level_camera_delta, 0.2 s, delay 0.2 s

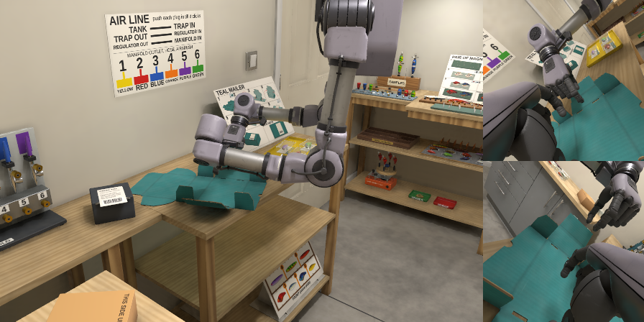R -30 561 1347, -13 99 -3, -30 -7 -95, 40, tips 15 9 117, 24 84 119, 5 43 74, -11 40 66, -27 38 59. L -75 498 1183, -9 96 25, -9 24 -97, 40, tips 15 -8 118, 24 -84 119, 5 -44 75, -11 -40 66, -27 -38 59. Base. Camera 638, 0 38 93, 100 0 0

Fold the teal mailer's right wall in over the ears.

R514481594463519512501t500500500i500501500m500500500r500500500l500500501 L509538513476511503501t500500500i501500500m500500500r500500500l500500501 B500500500
